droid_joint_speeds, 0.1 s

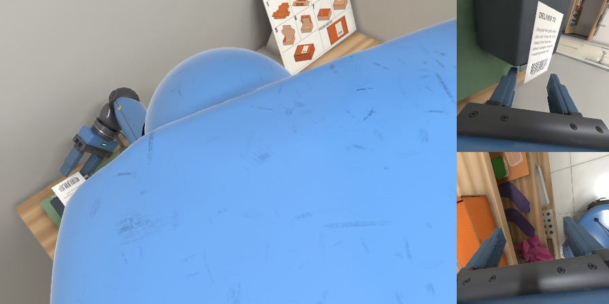R joints -5 -24 133 -2 -84 -115, 371 -199 81, 42 0 -91, -79 -50 -36, 94. L joints 16 39 43 -53 -97 15, 534 529 97, -41 71 -57, -29 50 82, 50. Torso joints 721. Base. Camera -120 257 890, 62 -12 -78, -21 -98 -1

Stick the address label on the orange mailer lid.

[0.00, 0.00, 0.00, 0.00, 0.00, 0.00, 0.00, 0.00, 0.00, 0.02, 0.00, -0.01, -0.01, 0.90, 0.000, 0.000, 0.000, 0.00]
